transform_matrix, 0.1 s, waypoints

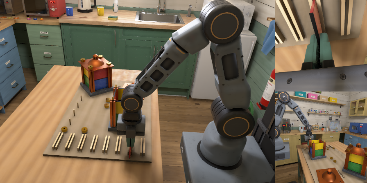R 383 -14 66, 0 0 -100, -100 -1 0, 3. Base. Camera 363 598 649, 1 -86 -52, -100 -4 5
matrix: 0.010 -1.000 -0.001 0.383 -1.000 -0.010 -0.004 -0.014 0.004 0.001 -1.000 0.066; gripper: 0.003
base: 0.000 0.000 0.000

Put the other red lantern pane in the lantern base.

matrix: 0.008 -1.000 -0.001 0.384 -1.000 -0.008 -0.002 -0.014 0.002 0.001 -1.000 0.103; gripper: 0.000
